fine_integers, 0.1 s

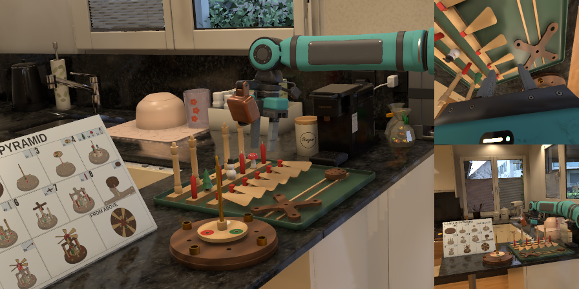R 686 14 1055, 8 16 -98, -91 41 -1, 46. Camera 111 1480 1469, 42 -87 -25, -91 -41 -8
68558,1448,105466,-16239,25005,1401,4647

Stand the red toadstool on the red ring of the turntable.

71380,-5342,105496,-21611,22441,313,4647
